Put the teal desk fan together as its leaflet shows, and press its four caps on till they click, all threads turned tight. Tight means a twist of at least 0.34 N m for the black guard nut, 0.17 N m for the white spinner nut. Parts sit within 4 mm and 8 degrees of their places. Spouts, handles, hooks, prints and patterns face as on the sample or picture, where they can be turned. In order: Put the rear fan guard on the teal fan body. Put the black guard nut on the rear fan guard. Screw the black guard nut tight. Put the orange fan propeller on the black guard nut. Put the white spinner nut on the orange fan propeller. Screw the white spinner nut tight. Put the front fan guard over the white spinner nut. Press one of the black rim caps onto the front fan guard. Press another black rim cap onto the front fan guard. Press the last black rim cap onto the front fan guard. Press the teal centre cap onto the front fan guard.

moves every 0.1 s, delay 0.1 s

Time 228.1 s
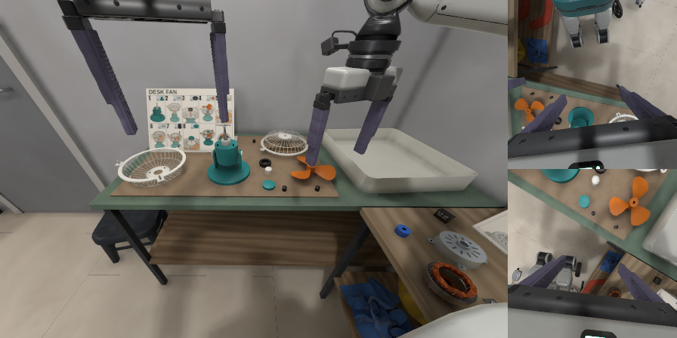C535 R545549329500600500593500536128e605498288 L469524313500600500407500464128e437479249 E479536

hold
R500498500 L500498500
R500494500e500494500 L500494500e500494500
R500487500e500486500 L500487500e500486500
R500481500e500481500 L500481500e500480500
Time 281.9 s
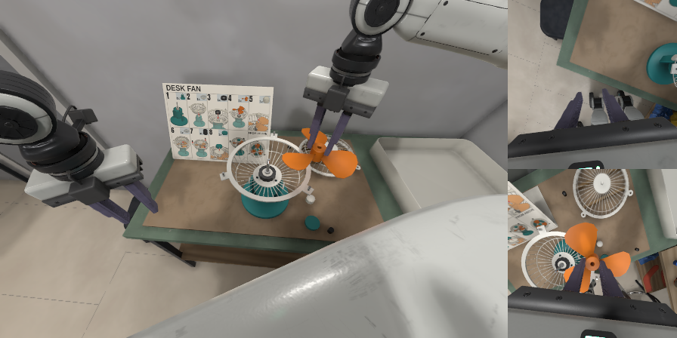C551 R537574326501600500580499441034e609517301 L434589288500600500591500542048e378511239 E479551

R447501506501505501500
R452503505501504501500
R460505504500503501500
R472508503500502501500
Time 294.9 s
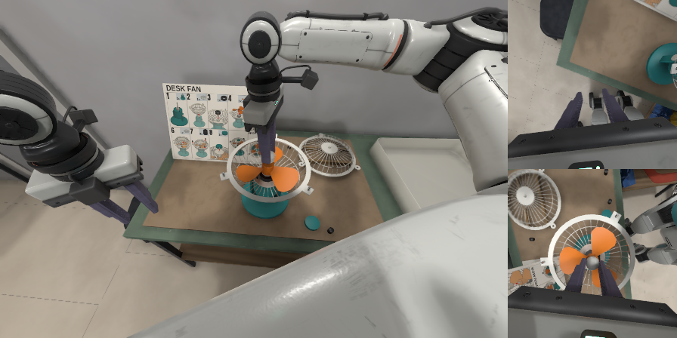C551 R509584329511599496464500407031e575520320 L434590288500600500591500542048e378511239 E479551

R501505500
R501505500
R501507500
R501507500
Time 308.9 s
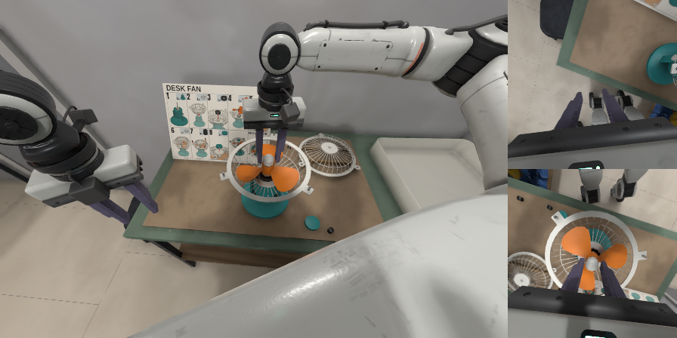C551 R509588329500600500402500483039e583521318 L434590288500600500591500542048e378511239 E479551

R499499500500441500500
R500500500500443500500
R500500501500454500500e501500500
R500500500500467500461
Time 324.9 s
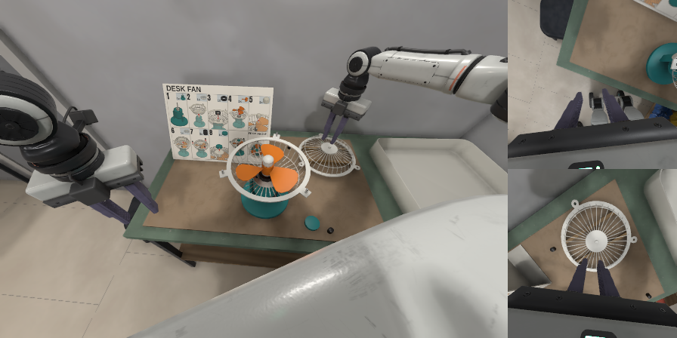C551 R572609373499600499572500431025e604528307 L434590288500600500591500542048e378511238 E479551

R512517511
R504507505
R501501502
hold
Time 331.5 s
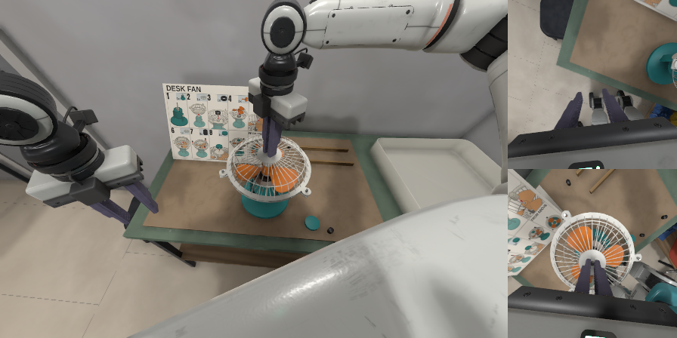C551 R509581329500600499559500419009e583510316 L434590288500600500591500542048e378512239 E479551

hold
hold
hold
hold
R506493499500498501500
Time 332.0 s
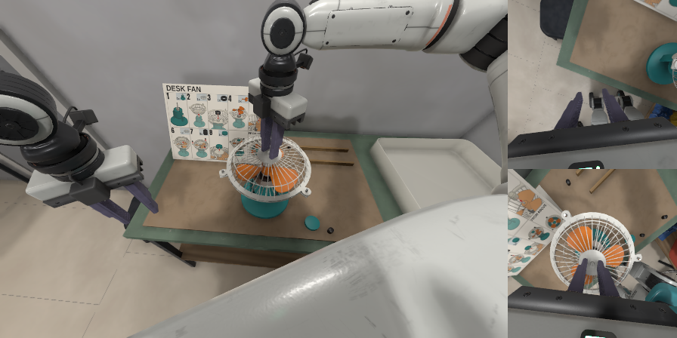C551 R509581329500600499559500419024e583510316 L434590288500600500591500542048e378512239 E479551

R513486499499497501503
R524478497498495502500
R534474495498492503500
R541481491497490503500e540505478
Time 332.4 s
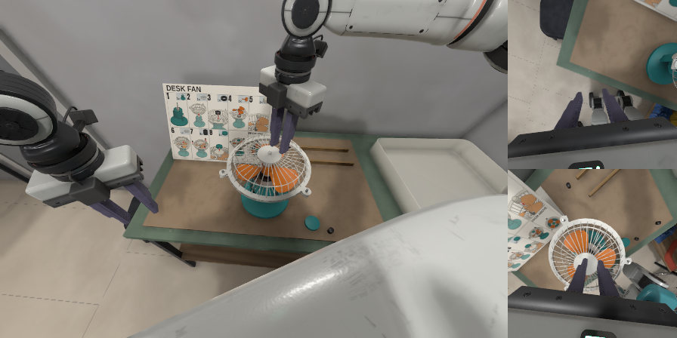C551 R517574328497600498564500423027e589510313 L434590288500600500591500542048e378512238 E479551

R545493487496489503500e541511475
R544508483496489503500e542518472
R542520480496489503500
R540533476496489502500
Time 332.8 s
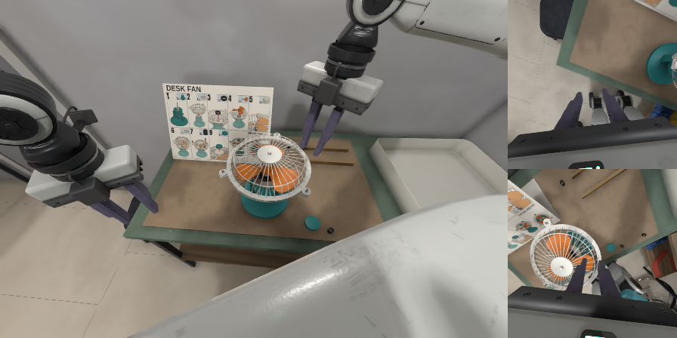C551 R535573322492599492575501434027e608515302 L434590288500600500591500542048e378512238 E479551

R538542473496488502500
R535548469496488502500
R533550466495489502500
R528550466495490502500
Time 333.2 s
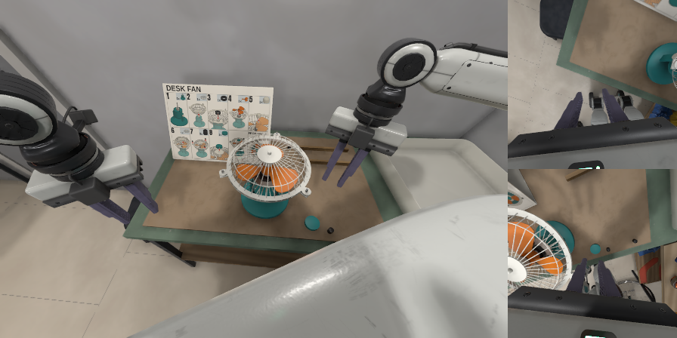C551 R552592309490598485586501449027e623528286 L434590288500600500591500542048e378512238 E479551

R524549467496491502500
R517550474498493501500
R510549483499495500500
R505544492
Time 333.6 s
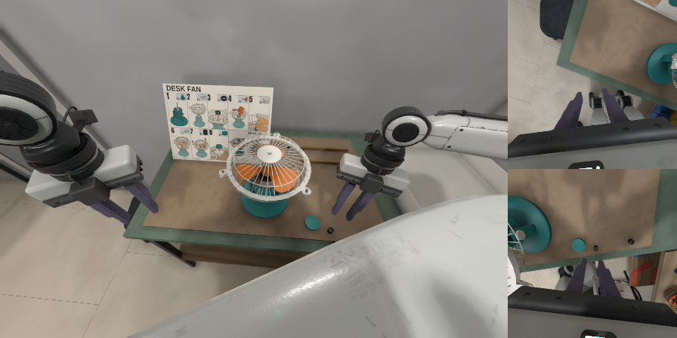C550 R561614297490597478591501459027e630534272 L434590288500600500591500542048e378512239 E479551

R502538498
R500527500500500500500
R500516500
R500507500
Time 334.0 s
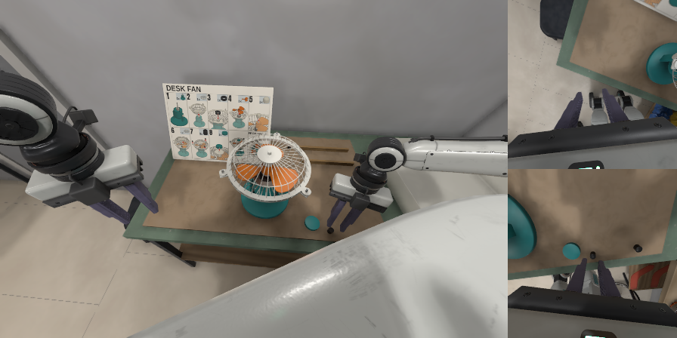C551 R562628295490597477592500461027e628534275 L434590288500600500591500542048e378512238 E479551

hold
hold
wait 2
R499499501
hold
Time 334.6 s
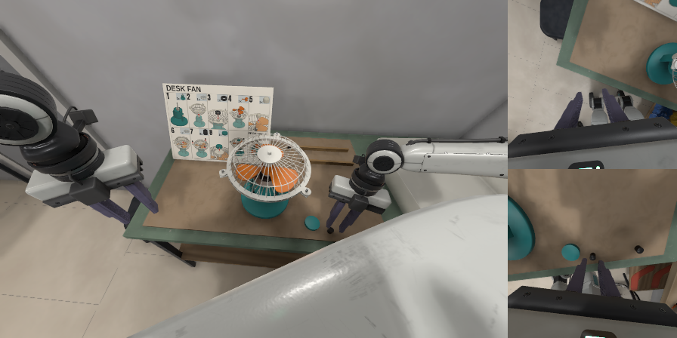C551 R562629295490597478592500461027e628534276 L434590288500600500591500542048e378512239 E479551

hold
hold
R501504500
R501508500
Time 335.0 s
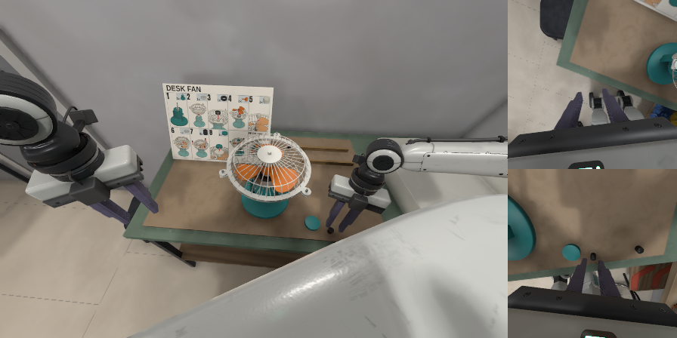C551 R561629296490597478592500461027e628534276 L434590288500600500591500542048e378512239 E479551

R500514499
R500517499
R501515500
R500510500
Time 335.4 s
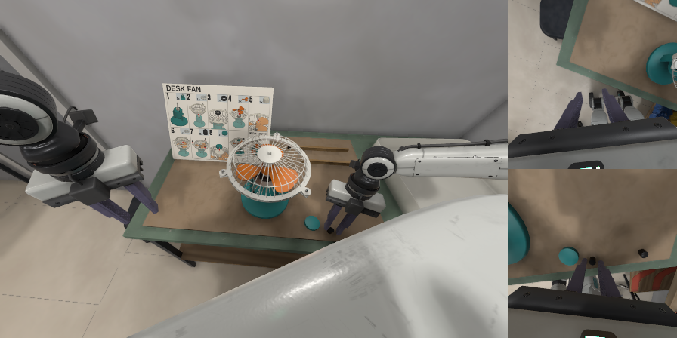C551 R562635295490597478592500461027e627534279 L434590288500600500591500542048e378512239 E479551

R500505500
hold
hold
R500500500500500500473
hold
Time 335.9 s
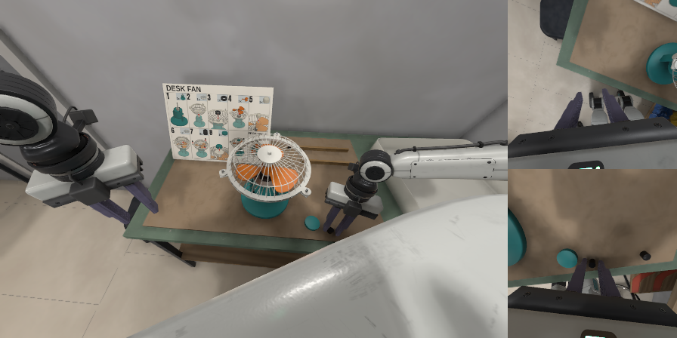C551 R562637295490597478592500461027e626535280 L434590288500600500591500542048e378512239 E479551

hold
hold
hold
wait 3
R500494500
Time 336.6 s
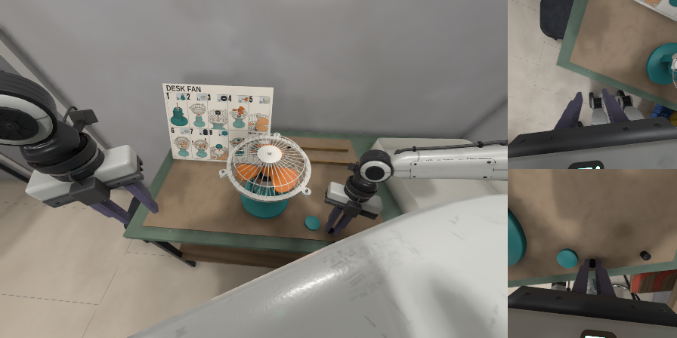C551 R562637295490597478592500461016e626535280 L434590288500600500591500542048e378512239 E479551

R500485500
R500472500
R498460500500499500500
R490450499500494500500
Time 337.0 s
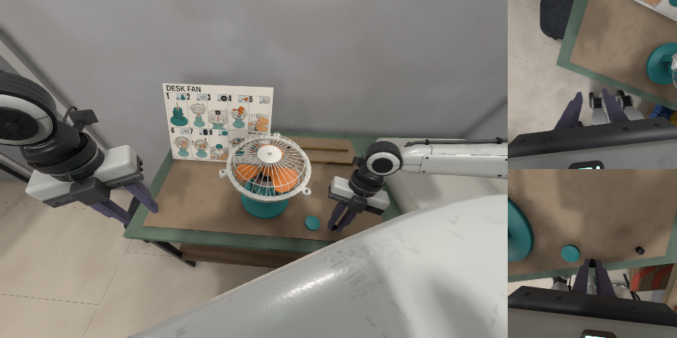C551 R562629295490597478592500461016e628534276 L434590288500600500591500542048e378512239 E479551

R480444499499488500500
R466441499499479499500
R455440500499472499500e467483559
R448440501499468500500e452473567
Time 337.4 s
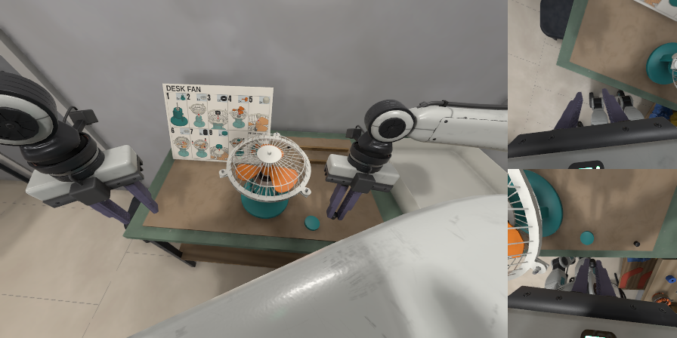C551 R551604295496597477599500483016e625532281 L434590288500600500591500542048e378512239 E479551

R445441504499466500500e440465564
R445447506499465500500e433463554
R445455508499465501500
R445469511500465501500
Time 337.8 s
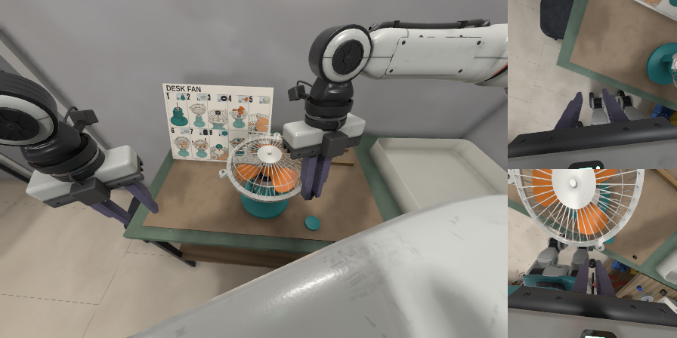C551 R528580297509597477594499533016e601518308 L434590288500600500591500542048e378511239 E479551

R446482514500465501500
R447493517500465501500
R448499521500466501500
R449501524500466501500e439497505
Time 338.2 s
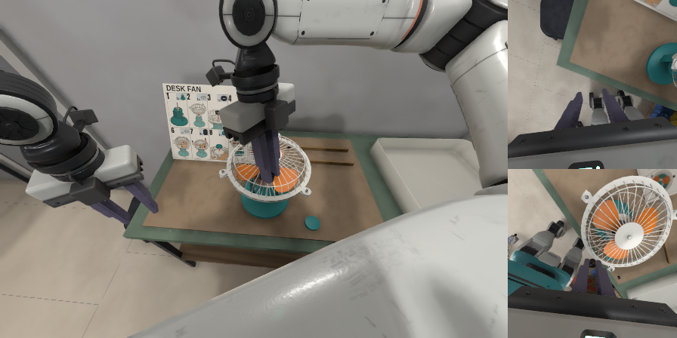C551 R505573304519597484565500576016e571512319 L434590288500600500591500542048e378511239 E479551

R451502525501466501500e443488497
R454506527501467501500e449493494
R459511527501470501500e456504495
R469521523501477501500e467512497
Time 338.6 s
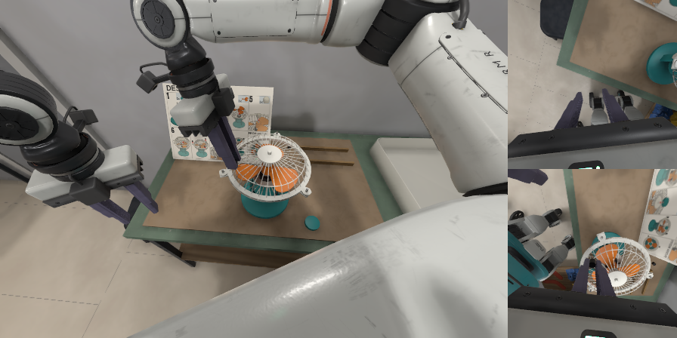C550 R485574315524597493521501598016e546509319 L434590288500600500591500542048e378511239 E479551

R479528517501484501500e479514499
R489525509501491501500
R496517504
R499509501
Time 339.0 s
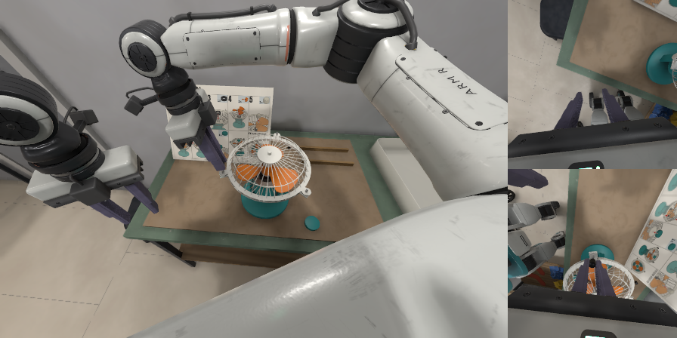C551 R477583320525597499501501600016e535515318 L434590288500600500591500542048e378512239 E479551

hold
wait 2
R500500501
R500501501
R500503501
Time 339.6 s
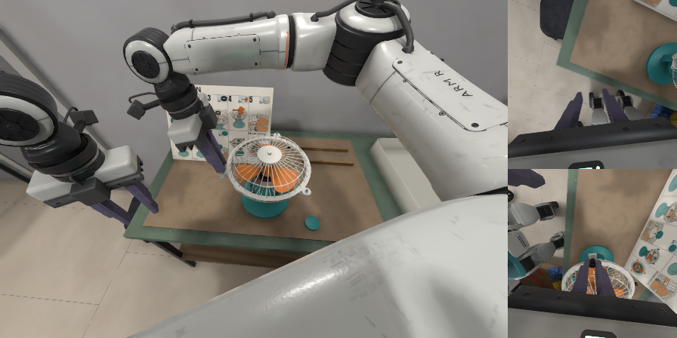C551 R477586321524597499501500600016e535516319 L434590288500600500591500542048e378512239 E479551

R500504500
R500504500
R500504500
R500505501
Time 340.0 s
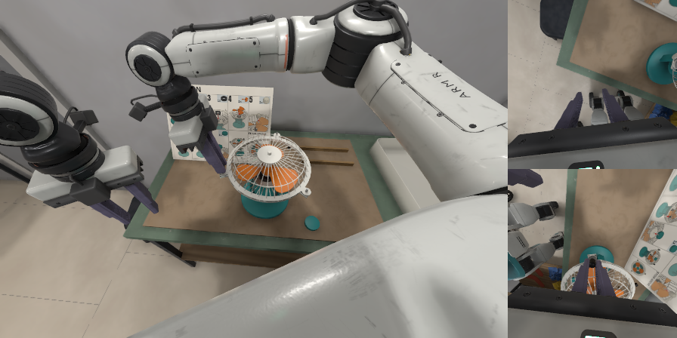C551 R477587321524597499501501600016e535517319 L434590288500600500591500542048e378512239 E479551

R500506501
R500504501501500500500
hold
hold
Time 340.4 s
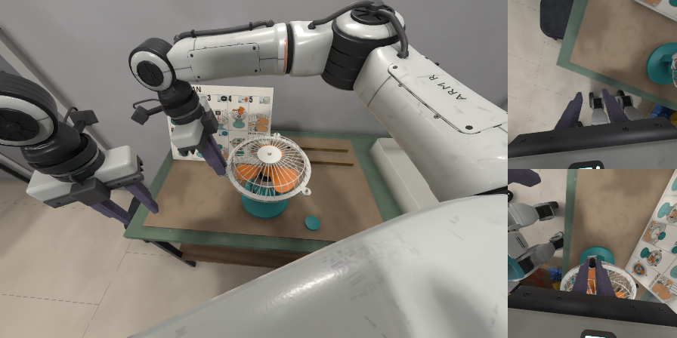C551 R477589321524597499501500600016e535518319 L434590288500600500591500542048e378512239 E479551

hold
R500503501
R500505501
R500507501
R500509501
R500511501
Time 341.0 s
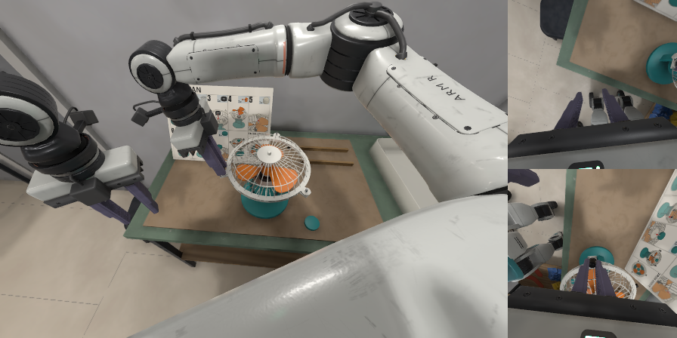C550 R476589321524597500501500600016e535518319 L434590289500600500591500542048e378512239 E479551

R500513501
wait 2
R501513501
hold
R501514501
R501516501
R501518501
hold
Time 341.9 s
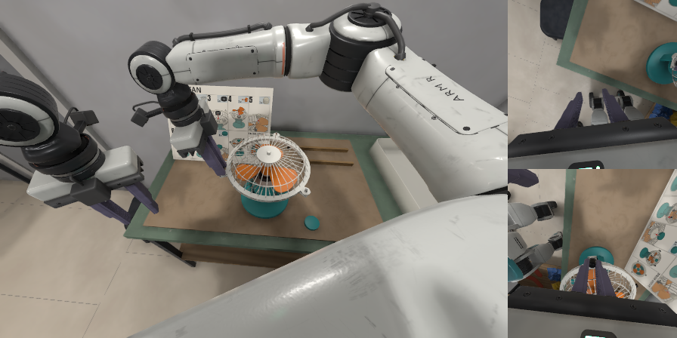C550 R476590321524597500501499600016e534518320 L434590289500600500591500542048e378512239 E479551

hold
hold
R502507502
R502499502
R500498501
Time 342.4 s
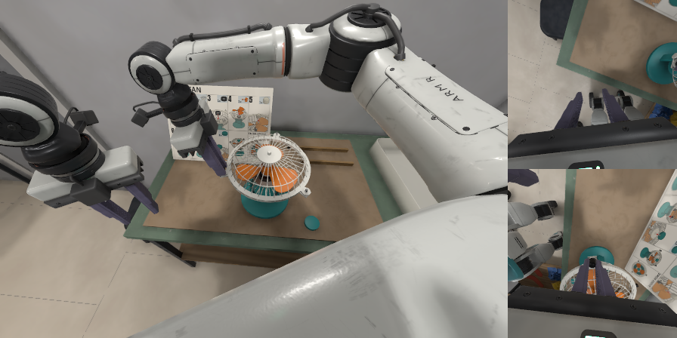C550 R477589321525597500501500600016e534518319 L434590289500600500591500542048e378512239 E479551

hold
hold
hold
R500500500
hold
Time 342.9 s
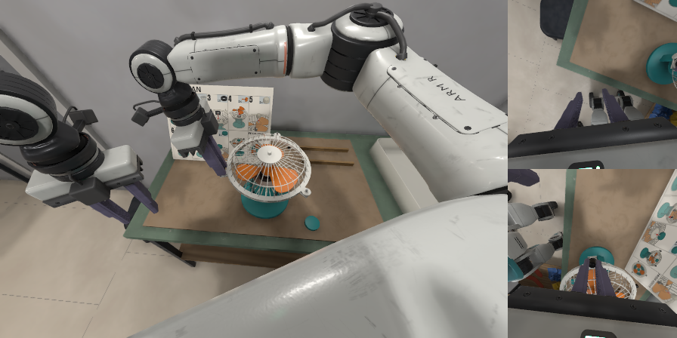C551 R477589321524597500501500600016e535518319 L434590288500600500591500542048e378511238 E479551

hold
hold
R500500500500500500512
hold
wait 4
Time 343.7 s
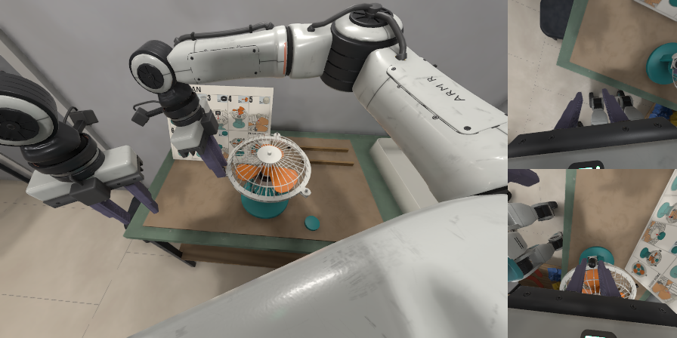C551 R477589321524597500501500600028e535518319 L434590288500600500591500542048e378512239 E479551

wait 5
R501501499
hold
hold
hold
R500493501
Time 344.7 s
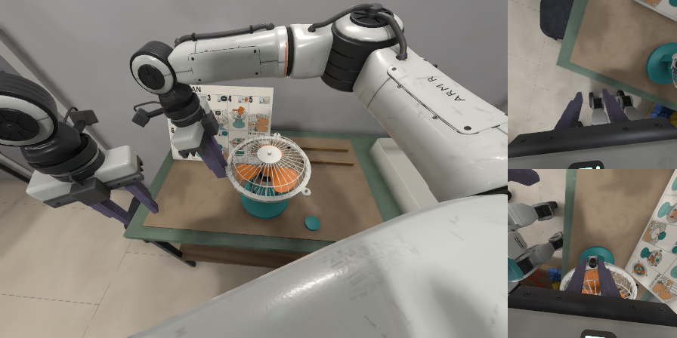C551 R477590321524597500501500600028e535518319 L434590288500600500591500542048e378512239 E479551

R502483501
R508472498500502500500
R518467495500505500500e518481500
R531470493500508501500e533472499
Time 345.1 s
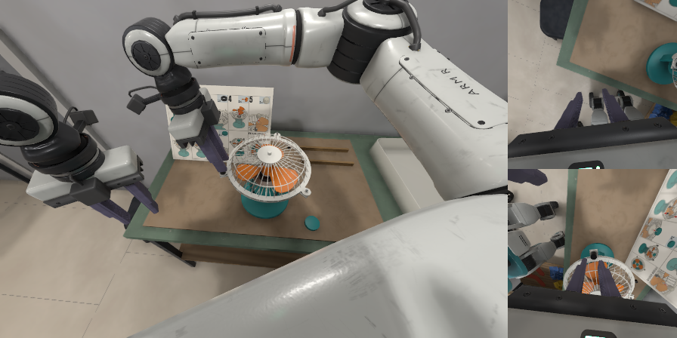C551 R479581320524597500503500600028e537515319 L434590288500600500591500542048e378512239 E479551

R543478490500512501500e546475499
R551488488499514501500e554488500
R555496487499515501500
R557500487500516501500
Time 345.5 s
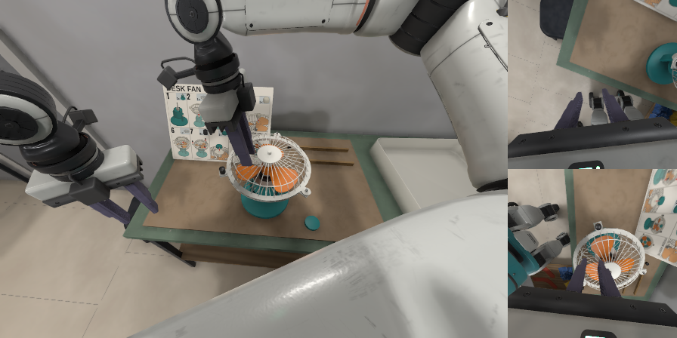C551 R498573316521598496521500598028e556506319 L434590288500600500591500542048e378512239 E479551

R557500486500516501500
R556500486500515501500
R556501487500515501500e560507478
R557501487500516501500
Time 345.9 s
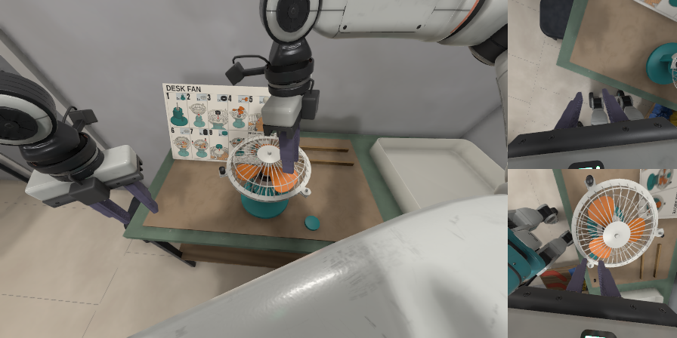C551 R523572310517598493543500590028e583508315 L434590288500600500591500542048e378512238 E479551

R557502486500516500500
R557508486500515500500
R556516487500515500500
R557527487500516501500
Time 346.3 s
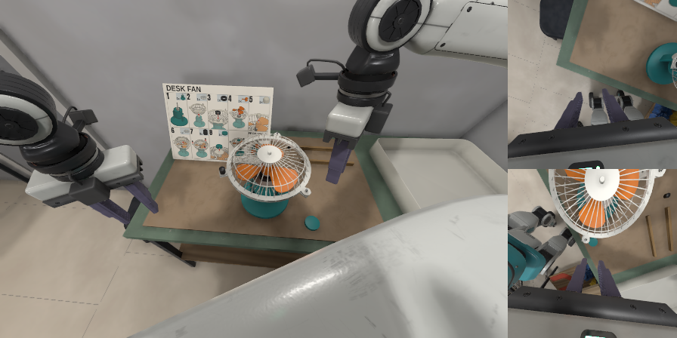C551 R547575304512599490562500578028e609516300 L434590288500600500591500542048e378512238 E479551

R557538487501516500500
R557546487501515500500
R556549487501515500500
R553550487501514500500
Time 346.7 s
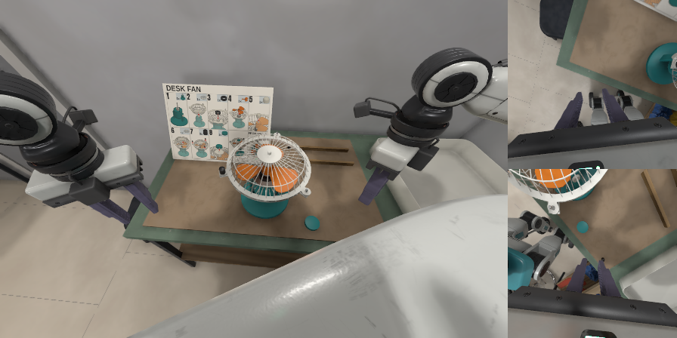C551 R571592298507599488579501561028e629533273 L434590288500600500591500542048e378512238 E479551

R548551488501513499500e508517433
R538551491501510499500e501511453
R525550495501506499500e500503474
R514546498501503499500e500499492
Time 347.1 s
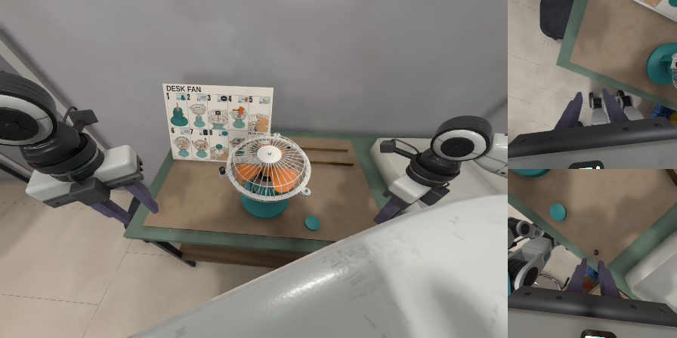C550 R589614294505599488589501546028e633542245 L434590288500600500591500542048e378512239 E479551

R505539499
R501527500
R500516500
R500507501e501495504
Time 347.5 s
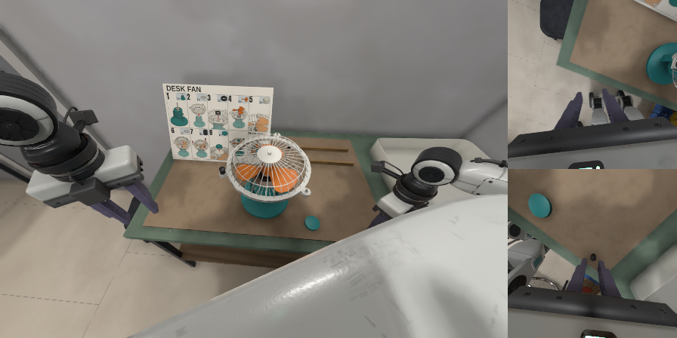C551 R592629293505599489589500545028e634541245 L434590288500600500591500542048e378512238 E479551

R500502500
hold
hold
R501503500
